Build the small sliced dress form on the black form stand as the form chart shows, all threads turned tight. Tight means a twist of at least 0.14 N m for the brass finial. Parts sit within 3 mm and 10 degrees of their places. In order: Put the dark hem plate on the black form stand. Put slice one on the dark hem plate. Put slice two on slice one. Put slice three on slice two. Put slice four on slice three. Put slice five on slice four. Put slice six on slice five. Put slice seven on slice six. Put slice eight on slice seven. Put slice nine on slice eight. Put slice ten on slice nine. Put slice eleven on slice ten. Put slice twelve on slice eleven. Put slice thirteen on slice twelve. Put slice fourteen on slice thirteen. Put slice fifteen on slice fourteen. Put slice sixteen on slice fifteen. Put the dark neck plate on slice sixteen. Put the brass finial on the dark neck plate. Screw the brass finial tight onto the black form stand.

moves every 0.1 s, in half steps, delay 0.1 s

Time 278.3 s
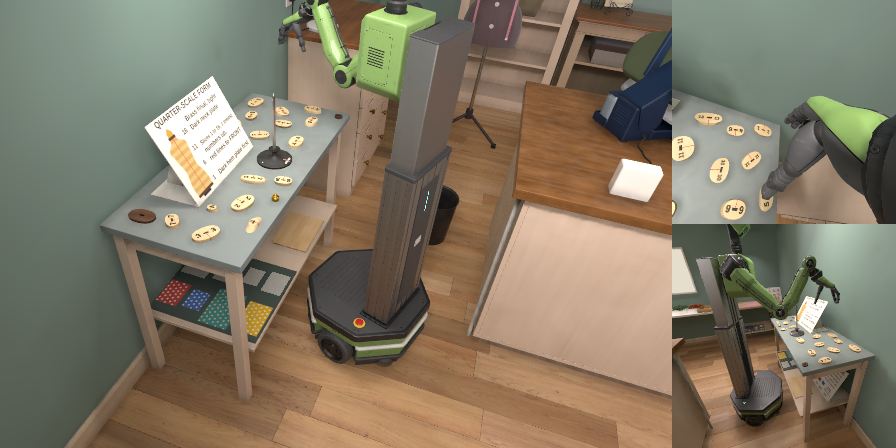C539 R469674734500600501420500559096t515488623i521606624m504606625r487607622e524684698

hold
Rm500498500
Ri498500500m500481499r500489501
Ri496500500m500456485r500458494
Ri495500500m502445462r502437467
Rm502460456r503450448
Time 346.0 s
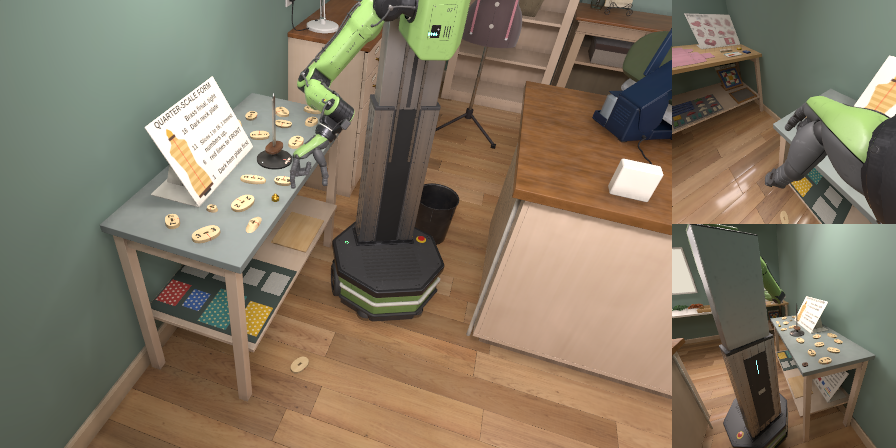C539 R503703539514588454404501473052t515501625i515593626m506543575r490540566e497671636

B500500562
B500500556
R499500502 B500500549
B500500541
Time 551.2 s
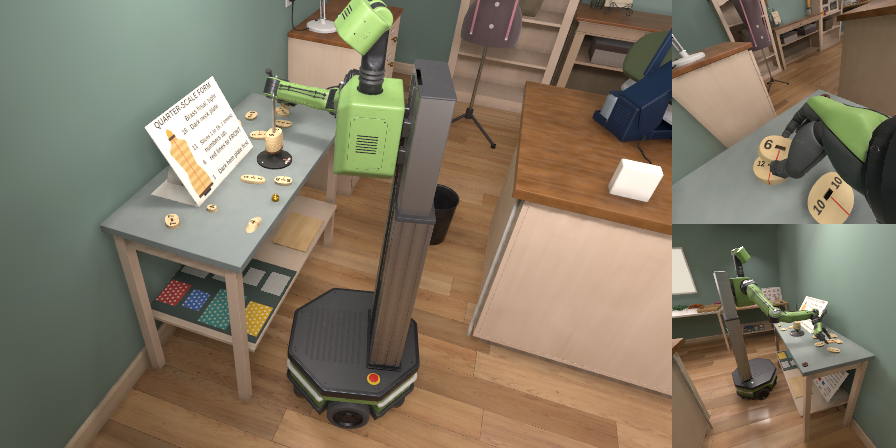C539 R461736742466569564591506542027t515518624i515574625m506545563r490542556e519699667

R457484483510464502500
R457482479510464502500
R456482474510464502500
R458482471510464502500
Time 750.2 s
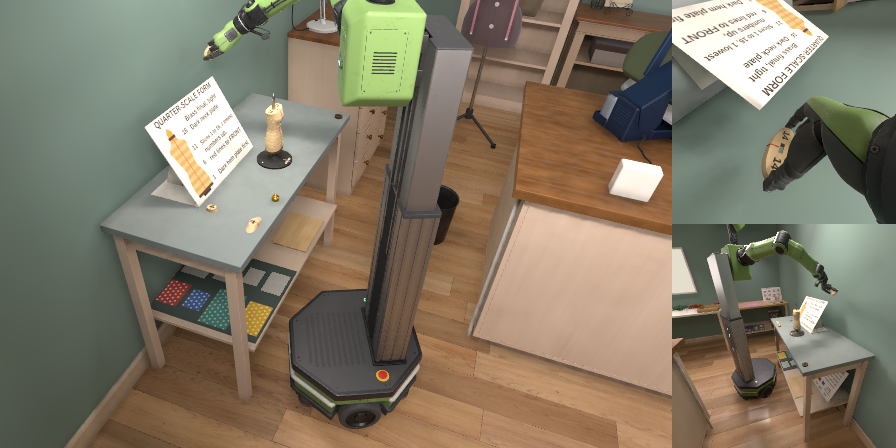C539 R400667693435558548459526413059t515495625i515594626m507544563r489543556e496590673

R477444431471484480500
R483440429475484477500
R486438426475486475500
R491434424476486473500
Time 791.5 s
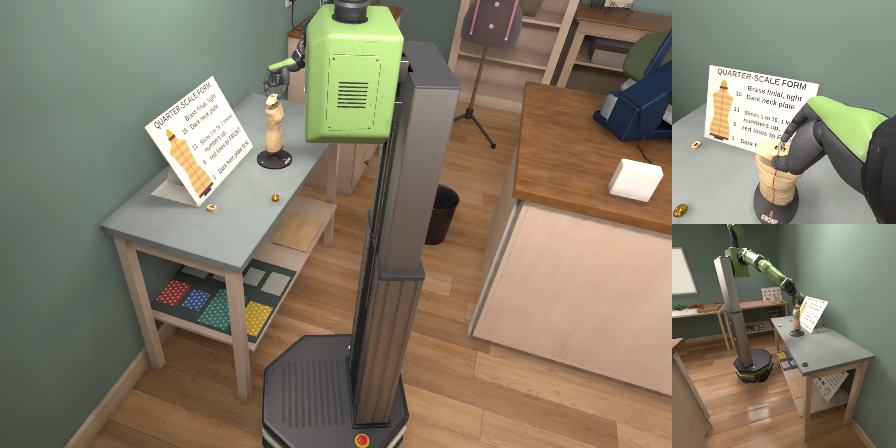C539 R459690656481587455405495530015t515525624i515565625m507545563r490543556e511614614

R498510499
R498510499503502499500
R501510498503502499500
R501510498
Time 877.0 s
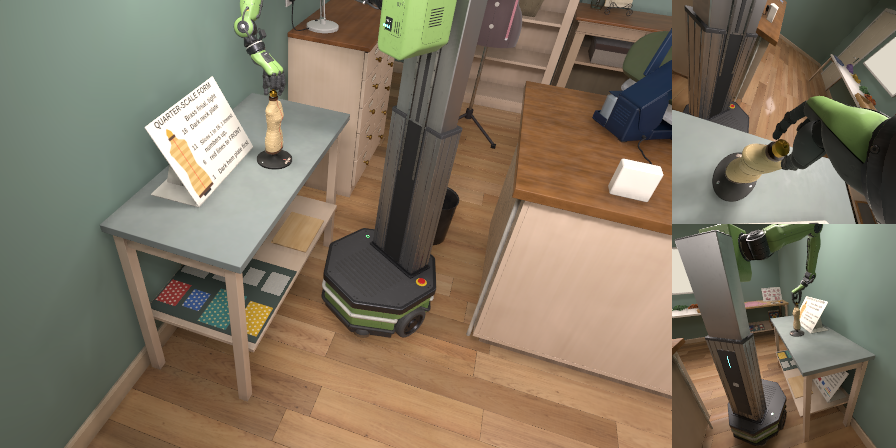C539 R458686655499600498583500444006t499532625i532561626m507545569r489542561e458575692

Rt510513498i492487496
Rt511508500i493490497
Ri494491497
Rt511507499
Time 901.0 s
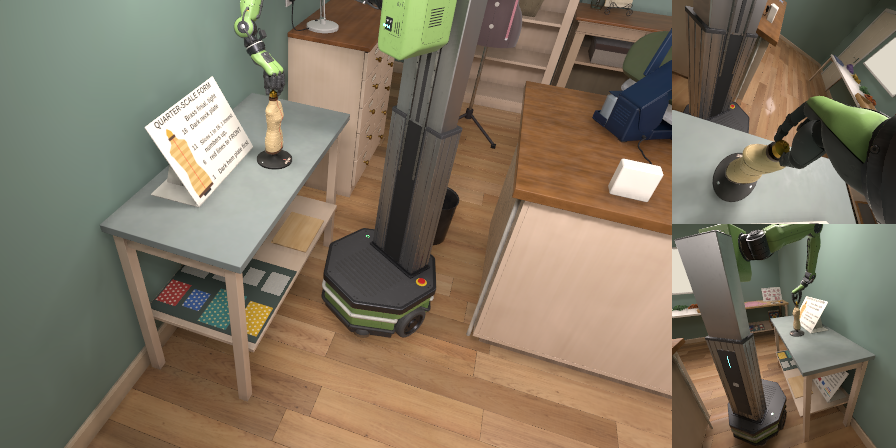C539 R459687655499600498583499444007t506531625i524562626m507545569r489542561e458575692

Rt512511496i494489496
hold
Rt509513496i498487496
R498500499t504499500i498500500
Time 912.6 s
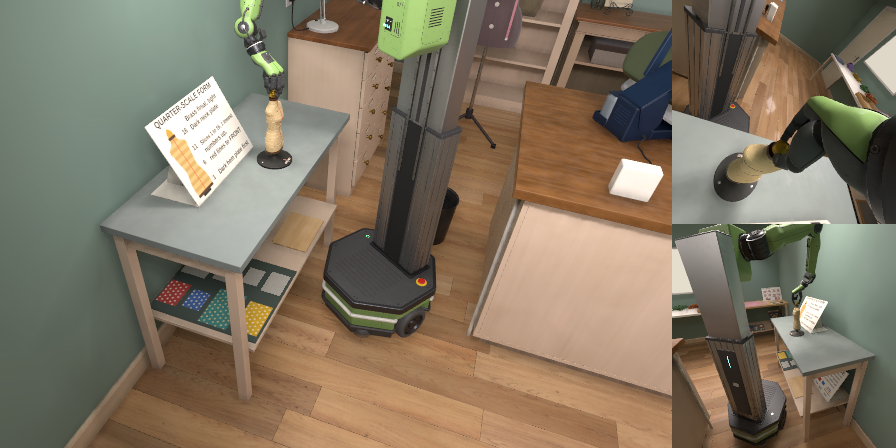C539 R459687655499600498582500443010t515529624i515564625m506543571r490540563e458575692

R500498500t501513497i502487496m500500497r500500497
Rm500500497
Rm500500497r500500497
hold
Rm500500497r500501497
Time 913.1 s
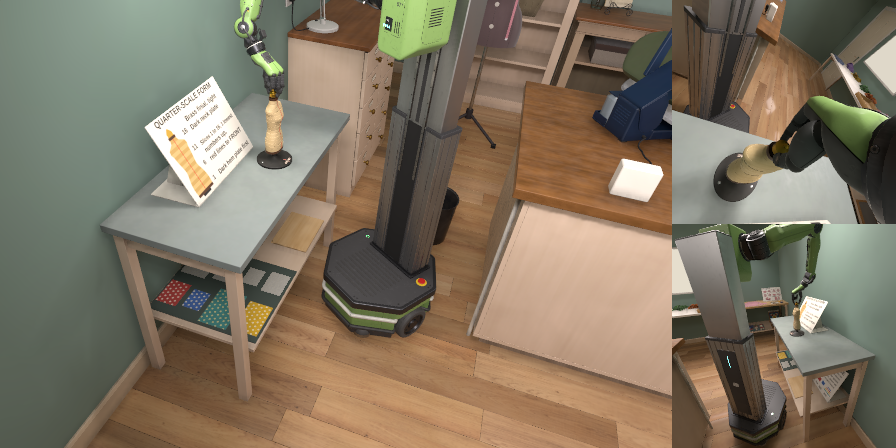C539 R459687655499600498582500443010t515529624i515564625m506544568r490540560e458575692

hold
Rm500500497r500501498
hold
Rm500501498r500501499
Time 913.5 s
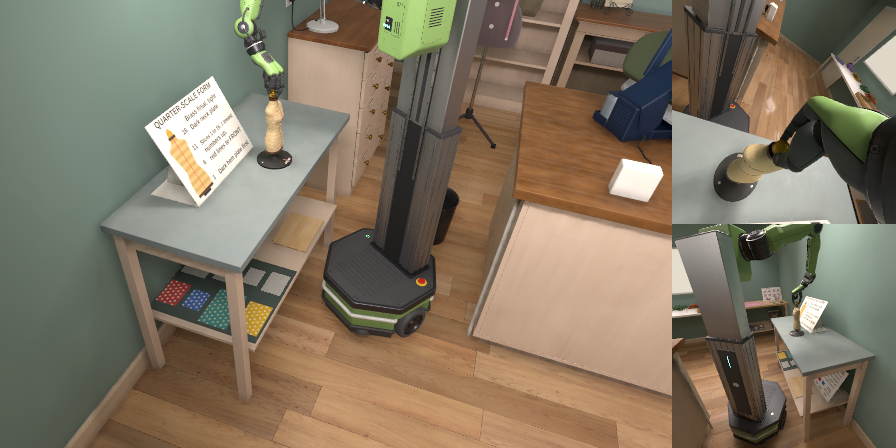C539 R459687655499600498582500443010t515530624i515564625m507544564r490542557e458575692

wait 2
Rt502520493i503479492
Rt503529488i505471487
Rt503530488i505470487
Ri506470487
R501498498r499501500
hold
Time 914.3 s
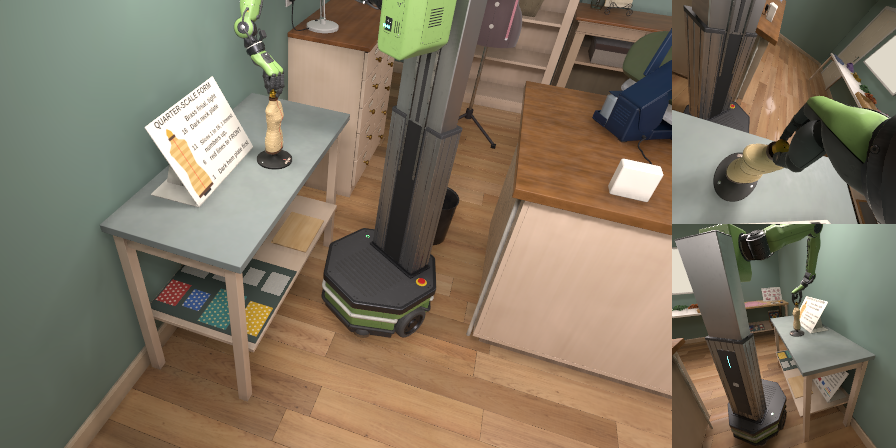C539 R459687655499600498582500443009t515530624i515564625m507545563r490543556e458575692

hold
hold
R501498498500506500500
R501498498500514500500
R500498500500518500500
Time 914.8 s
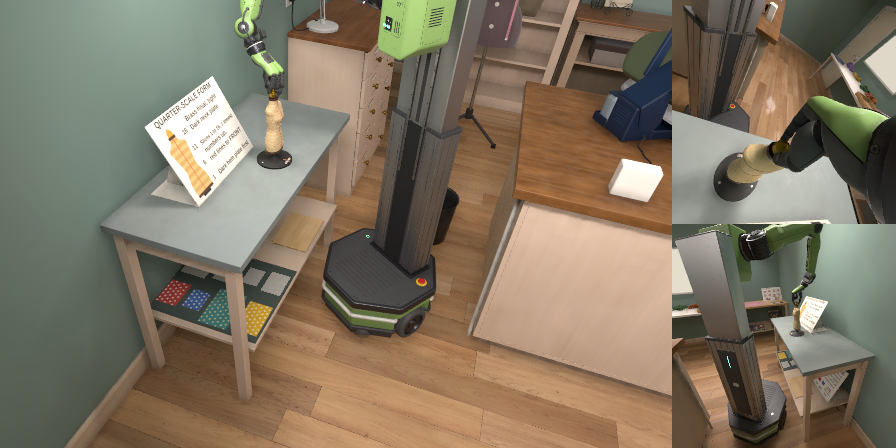C539 R459687655499600499581500441009t515530624i515564625m507545563r489543556e458575694

R501498498500518500500
R499498497500518500500
R499498497500518500500
R499498497498518499500t507530488r500500499
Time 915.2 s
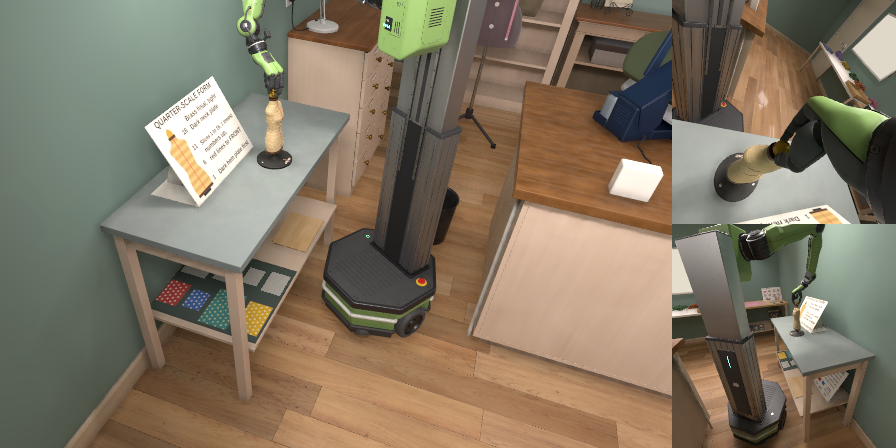C539 R459687655499600499572500431009t512530624i515564625m507545563r489543556e459576698

R499498497498518499500
R497498497501518498500
R497498497501518498500
R497498497499518497500t511530488
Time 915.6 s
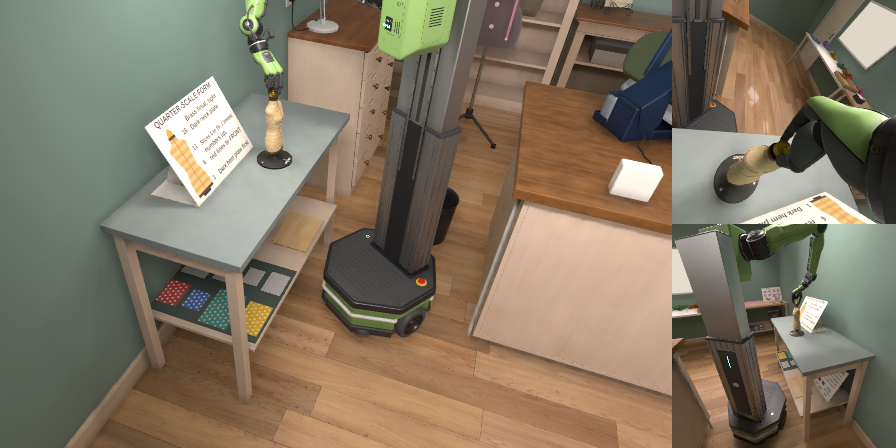C539 R459687655500600499564499423009t510530624i515564625m507545563r489543555e460577703

R497498497499518497500
R495498496498512499500
R495498496500506500500t514531488
hold
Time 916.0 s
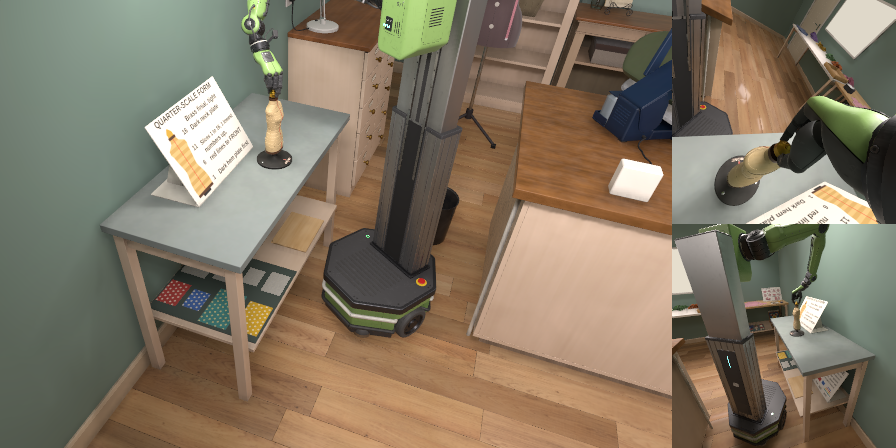C539 R459687655501600498556497417009t508530624i515563625m507545563r489543555e461578706

hold
R499500497500500500500t515531487i505472488
hold
hold
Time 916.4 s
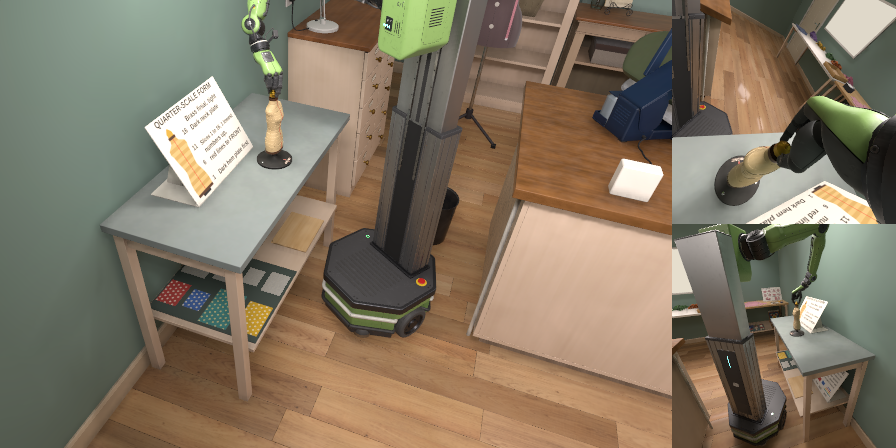C539 R459687655501600498557498418009t509530624i516563625m507545563r489543555e461578705

R501500498t516531487
hold
Rt515530488
Rt508515496i501486496
Rt499500500i500501500
Rt500498500i500502500
Rt501498500i500503500
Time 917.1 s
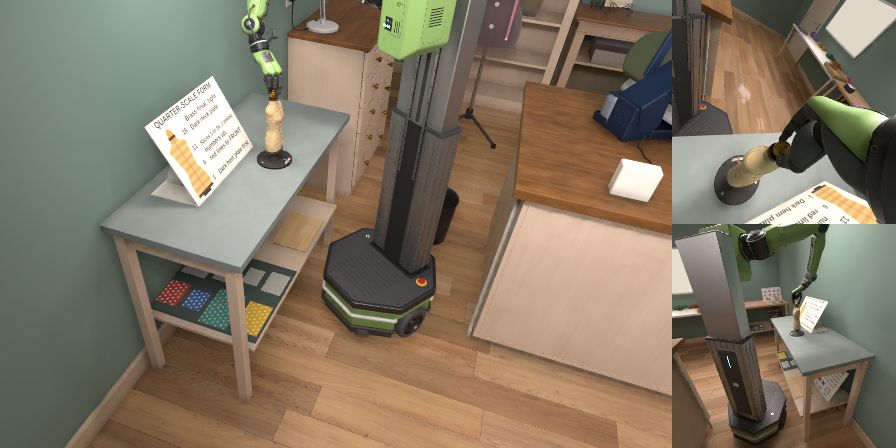C539 R459687655502600498557498418011t508528624i518564626m507545563r489543555e461578705

Rt501497500i500503500
Rt503491500i499509500m500499503r500499503
Rt505483500i499516500m500499507r501497506
Rt504484500i498515500m500499508r501498507
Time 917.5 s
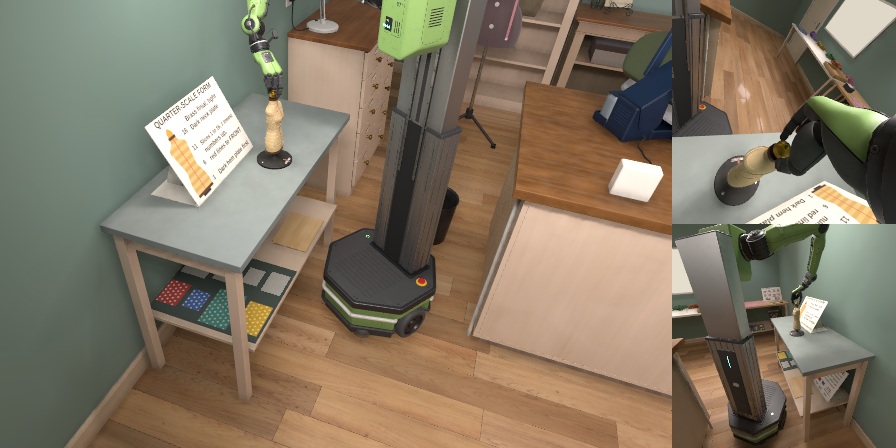C539 R459687655502600498556498417025t511519624i517574626m507544566r490542558e461578706

Rt503490500m500500506r500498506
Ri499504500m500500504r500500505
Rm500500503r500500503
Rt501500500
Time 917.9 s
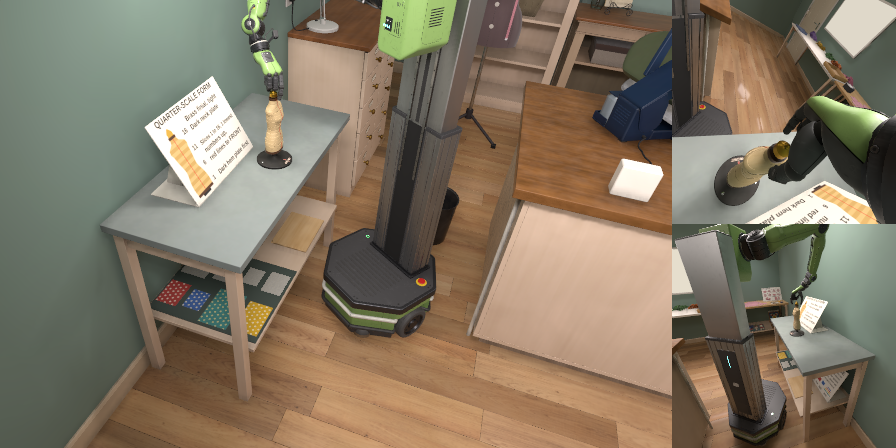C539 R459687655502600498556498417040t514509624i515584626m507543573r490540565e461578706

R498490499499500497500
R494476500495500490500
R503462499494498483500
R520454499494494476500
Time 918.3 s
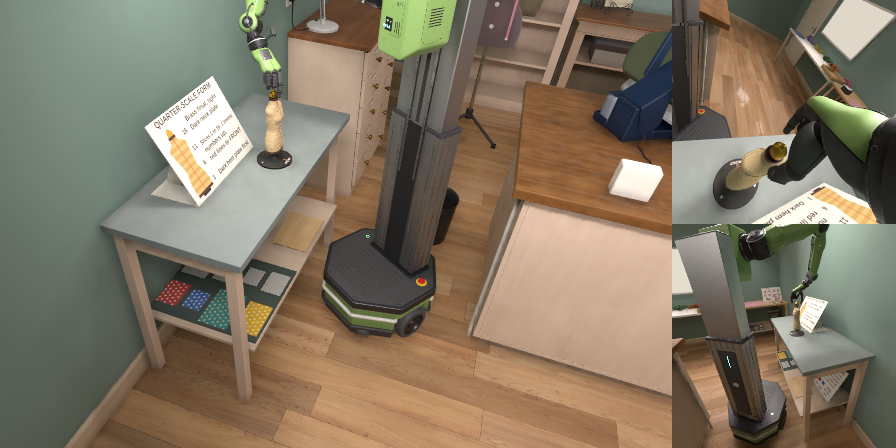C539 R459683655508600496556492418040t515509624i515584626m507543574r490540566e461577707

R541456499494490472500
R565464499495488468500
R582472498497488469500
R587474497499488470500
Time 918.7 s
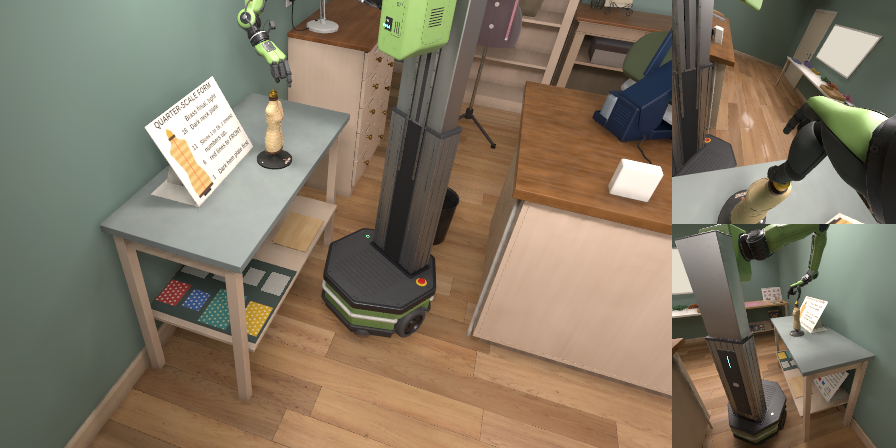C539 R472675654529595494559477423040t515509624i515584626m507543574r490540566e462576708

R577478500501488475500
R560482500501490481500
R537488499500494489500
R517494500
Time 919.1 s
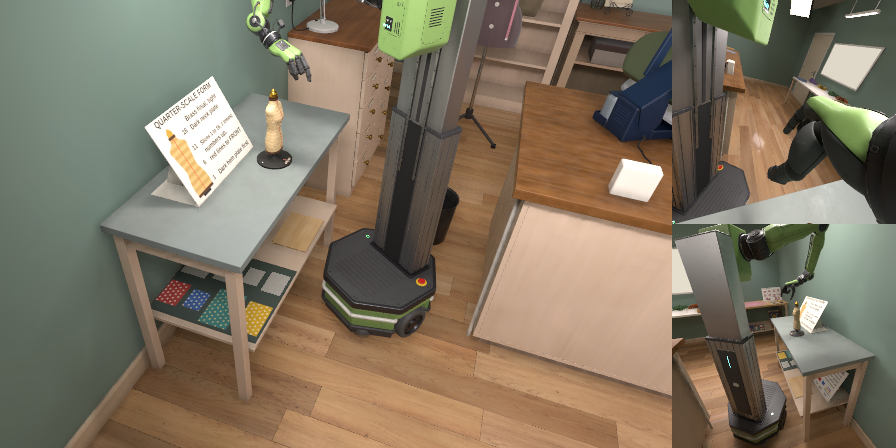C539 R485671654542591497561469427040t515509624i515584626m507543574r490540566e462576707

R504498501501500498500
hold
R500500500
hold
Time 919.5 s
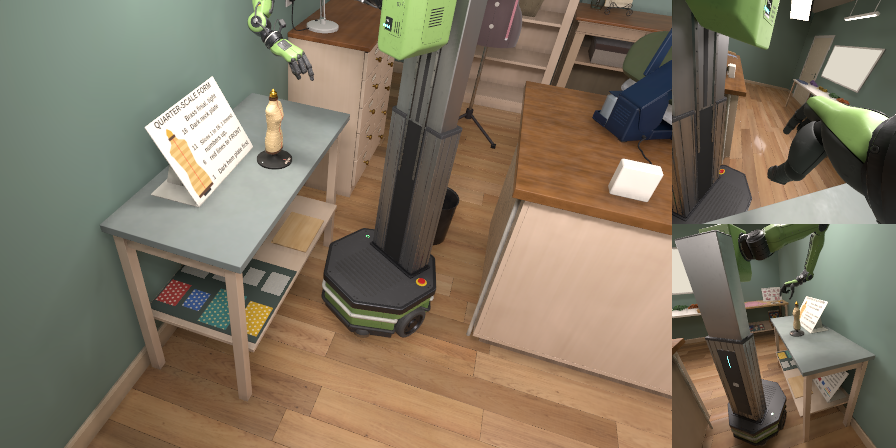C539 R485671654543590497560469427040t515509624i515584626m506543574r490540566e462576707

hold
hold
hold
hold
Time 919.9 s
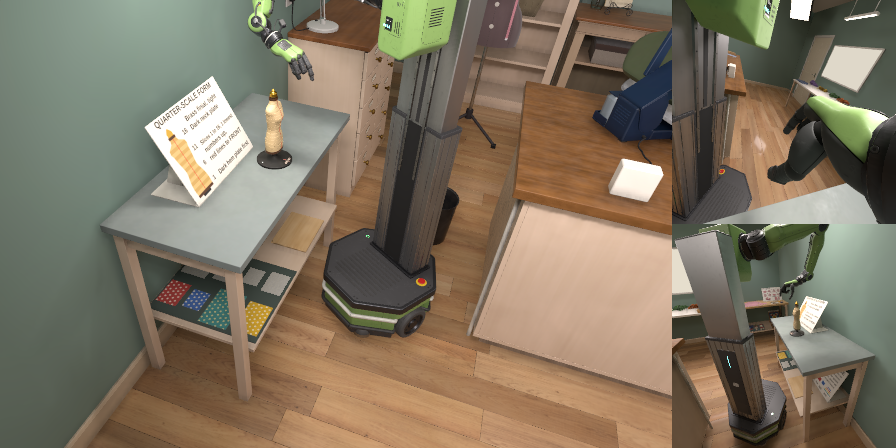C539 R485671654543590497560469427040t515509624i515584626m507543574r490540566e462576707

hold
hold
hold
hold
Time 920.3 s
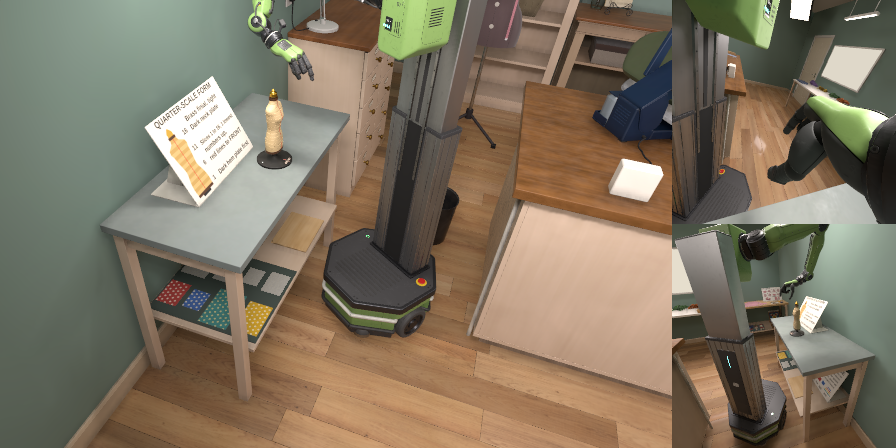C539 R485671654543590497560469427040t515509624i515584626m507543574r490540566e462576707

done
